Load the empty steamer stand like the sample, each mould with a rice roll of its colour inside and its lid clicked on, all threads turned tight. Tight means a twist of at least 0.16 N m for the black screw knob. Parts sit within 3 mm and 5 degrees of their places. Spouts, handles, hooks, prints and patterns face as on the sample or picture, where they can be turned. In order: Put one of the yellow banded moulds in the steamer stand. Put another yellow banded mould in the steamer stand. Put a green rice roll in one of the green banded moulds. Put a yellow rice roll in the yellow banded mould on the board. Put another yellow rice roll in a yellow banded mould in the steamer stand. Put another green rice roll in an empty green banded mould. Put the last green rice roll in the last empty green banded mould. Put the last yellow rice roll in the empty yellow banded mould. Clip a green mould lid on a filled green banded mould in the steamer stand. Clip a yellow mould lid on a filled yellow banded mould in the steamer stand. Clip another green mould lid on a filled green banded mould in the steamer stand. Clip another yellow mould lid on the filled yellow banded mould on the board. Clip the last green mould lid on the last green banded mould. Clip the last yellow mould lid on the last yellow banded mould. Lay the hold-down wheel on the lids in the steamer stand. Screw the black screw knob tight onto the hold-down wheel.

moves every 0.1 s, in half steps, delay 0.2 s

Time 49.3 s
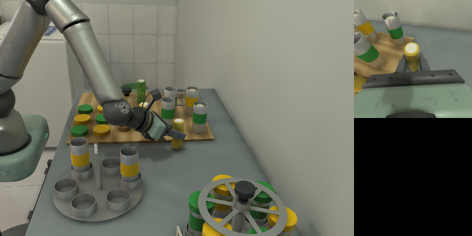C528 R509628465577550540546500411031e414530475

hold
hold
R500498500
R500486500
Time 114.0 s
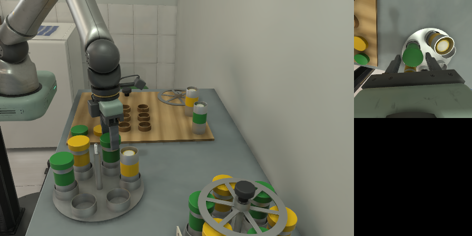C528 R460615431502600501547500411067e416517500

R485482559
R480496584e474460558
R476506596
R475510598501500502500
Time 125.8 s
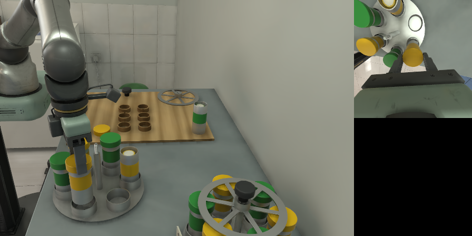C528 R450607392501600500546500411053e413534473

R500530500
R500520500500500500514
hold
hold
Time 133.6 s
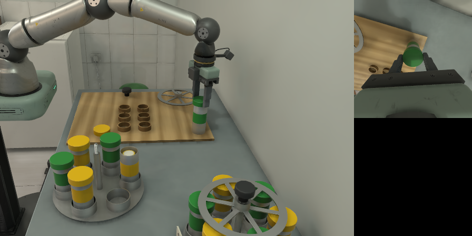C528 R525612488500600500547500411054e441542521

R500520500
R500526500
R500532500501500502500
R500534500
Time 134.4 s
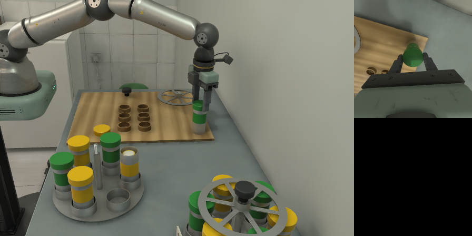C528 R525615488501600500547499412054e441543521

R500478500
R500478500
hold
hold
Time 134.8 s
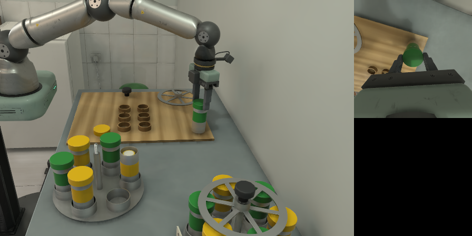C528 R525613488500600500547500412054e441542521

hold
R495486491
R488474481
R473462454
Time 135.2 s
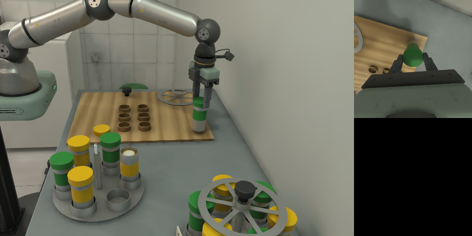C528 R525611488500600500547500412054e441542521

R459458431
R451458419
R446462416e475470474
R446464414
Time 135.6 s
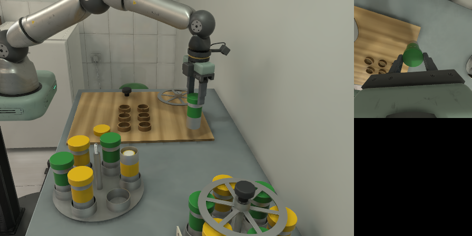C528 R518603476500600500547500411054e438536517

R447466414
R447468412
R447468414
R447468414497500499500
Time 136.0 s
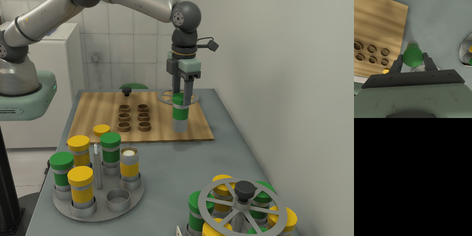C528 R506595457500600500547500412054e432531509

R447470412
R447472412
R447476412
R447478412
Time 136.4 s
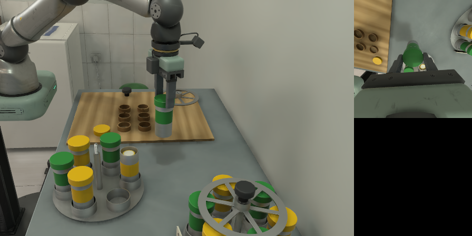C528 R494589437501600499547499412054e427528500

R444480411
R447488412
R450496415
R455506424
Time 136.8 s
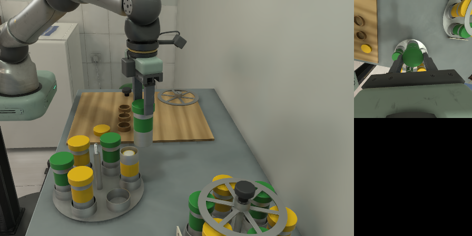C528 R482584417500600499547499412054e422531487

R459518436
R470532451
R480544464499500498500
R490562480
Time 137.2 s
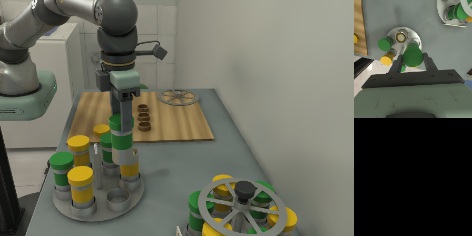C528 R472587401500600499547499412054e418538475

R493574492
R497566499e515508508
R500546500
R501522502
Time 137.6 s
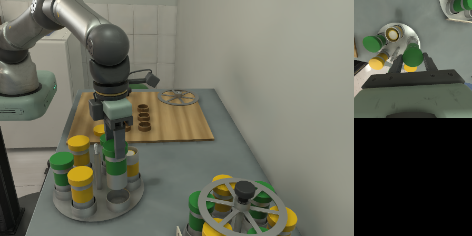C528 R470600398501600499547499412054e417540472

hold
hold
hold
R500510500503500501500
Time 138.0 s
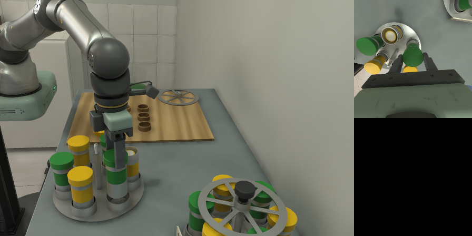C528 R470606398501600499547499412054e419541474

R500524500
R500534500
R501536502
R500528500
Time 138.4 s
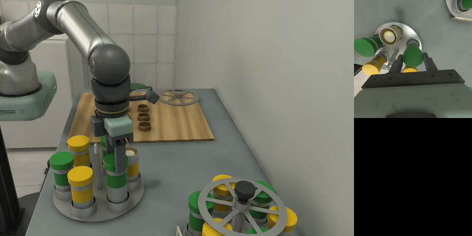C528 R470610398501600500547500412054e419543473

R499518498500500500513
R498506501
hold
R500500500
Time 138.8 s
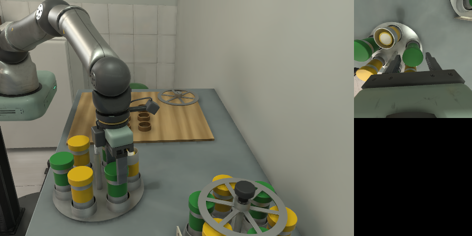C528 R470615398501600500547500412067e420545473

R500498500
R500484500
R499468504
R493458517
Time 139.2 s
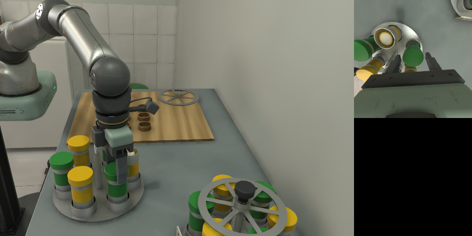C528 R470615398501600500547500412067e420544473

R489454533500500500503
R485460551
R479474567
R474486584
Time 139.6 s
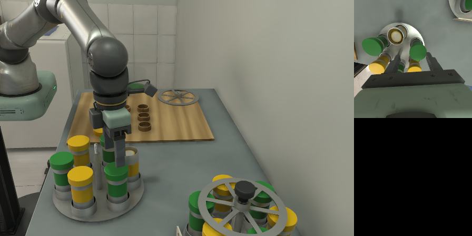C528 R468606403501600500547499412070e419537477

R471496593
R470504598e481434578
R469510600
R467516601
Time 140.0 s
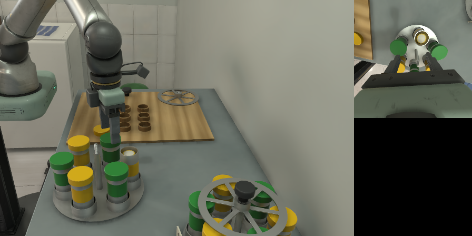C528 R462603422501600500547499412070e415519492

R466520599
R468522598
R470524598
R470528596501500502500
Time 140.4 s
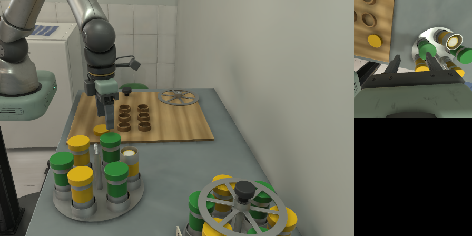C528 R455607444501600500547499412070e408507508

R470534596
R470540591
R474544584503500501500
R480550569
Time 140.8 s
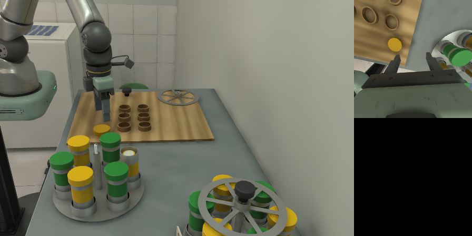C528 R448614466501600499547499412070e400500518

R485554551
R490550528e525514507
R495542512e528516502
R499524504e516508497
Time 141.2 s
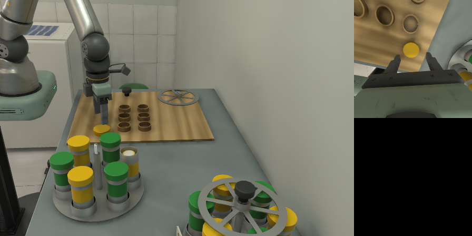C528 R444625480500600501547500412070e400499522

hold
hold
hold
R500510500
R500520500498500501500
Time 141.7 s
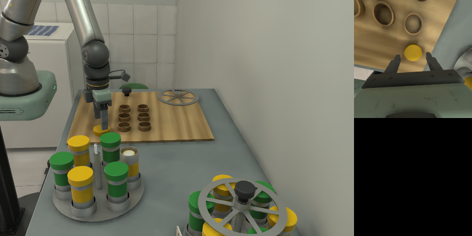C528 R443630481500600501547501412070e404501522

R500530500
R502532499
R499524498
R500514500
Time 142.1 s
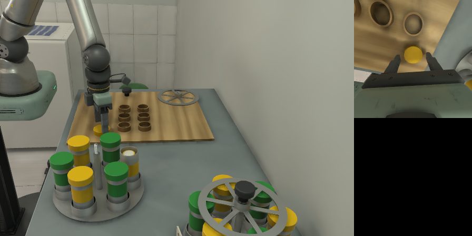C528 R443634481500600500547500412070e406503521

R500506500
hold
hold
R500500500500500500460
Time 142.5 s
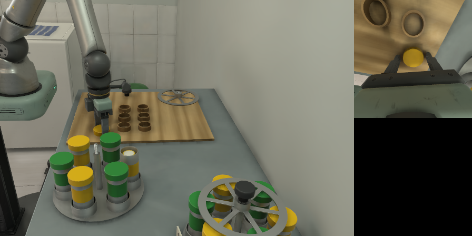C528 R444638481500600500547500412070e409505519

R500500500500500500460
R500500500500500500460
R500500500500500500490
R500498500500500500490
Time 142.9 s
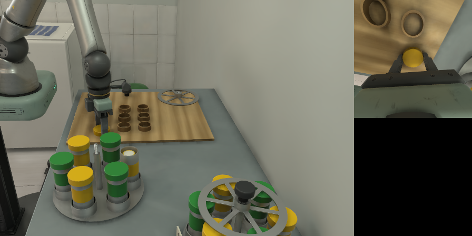C528 R444638480500600500547500412054e409505519

R500484500500500500490
R501466497
R505450490
R510442480
R515440468
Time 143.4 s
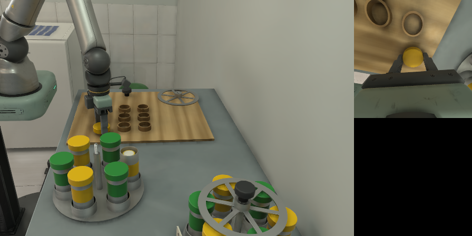C528 R444635480500600500547500412054e406503521

R522442455
R527446441
R533450433
R539456425
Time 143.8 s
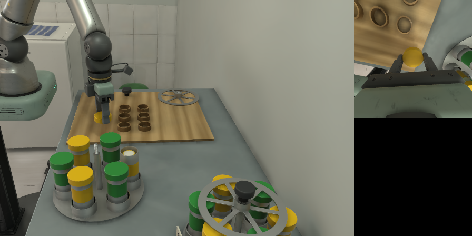C528 R446622475500600500547500412054e401500521

R541462418
R542468413
R542472413e538536461
R544476413e541542458
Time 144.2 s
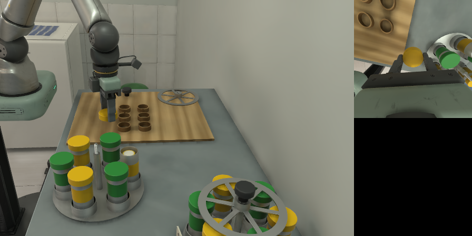C528 R455610457499600500547500412054e406504515

R544478413
R543480411
R544486413
R540496422
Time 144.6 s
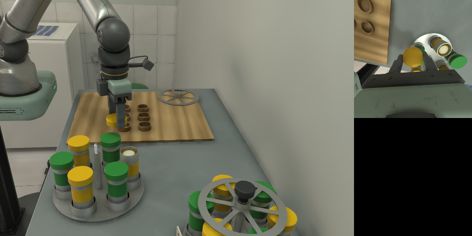C528 R465604437499600500547500412054e414513504

R532506435
R520516458
R510522480
R505514494
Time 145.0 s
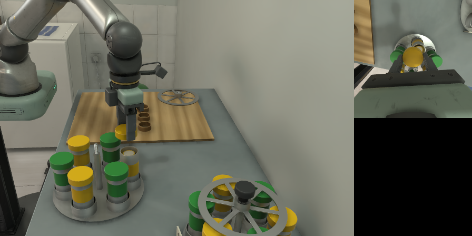C528 R473603420499600500547501412054e420526490

hold
hold
R500516500
R500532500
